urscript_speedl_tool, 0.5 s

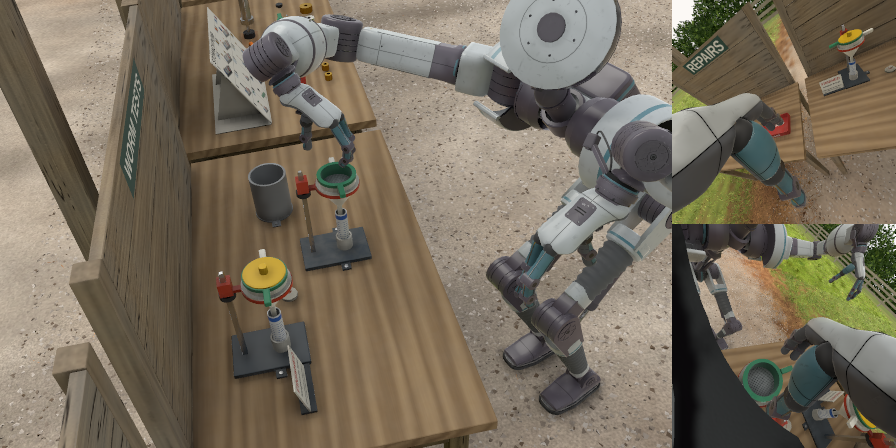R -112 894 1272, -1 100 1, 81 2 -58, 90, tips 21 2 154, 34 113 155, 9 112 155. L 292 851 789, 0 100 0, 88 0 48, 119, tips 21 14 152, 30 -130 154, 6 -130 154. Base. Camera 1219, -7 66 75, 99 10 0

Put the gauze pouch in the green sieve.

speedl(in_tool([-0.136, -0.066, 0.072, -0.02, 0.00, 0.04]), a=5) # right
rq_move(139) # right
set_thumb([0.000, 0.028, 0.000]) # right
set_index([0.000, -0.033, 0.000]) # right
set_middle([0.000, -0.036, 0.000]) # right
speedl(in_tool([0.000, 0.000, 0.000, 0.00, 0.00, 0.00]), a=5) # left
rq_move(0) # left
set_thumb([0.000, 0.000, 0.000]) # left
set_index([0.000, 0.000, 0.000]) # left
set_middle([0.000, 0.000, 0.000]) # left
set_base([0.000, 0.000, 0.000])
